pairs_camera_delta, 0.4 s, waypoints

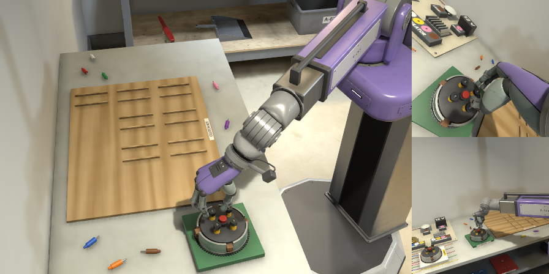R 18 165 1153, 1 74 68, -95 21 -23, 28, tips 19 26 122, 23 69 123, 6 69 123, -8 31 78, -18 32 70. Base. Camera 1847, 0 -74 -67

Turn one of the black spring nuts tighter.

position x=-2 y=-3 z=+0 rotation rx=-0.2 ry=-37.8 rz=-34.0 grip=+1 thumb thumb_x=-5 thumb_y=+0 thumb_z=+0 index index_x=+0 index_y=+0 index_z=+0 middle middle_x=+0 middle_y=+0 middle_z=+0 ring ring_x=-1 ring_y=+0 ring_z=-1 little little_x=+0 little_y=+0 little_z=+0 | base forward=+0 left=+0 turn_left=+0.0
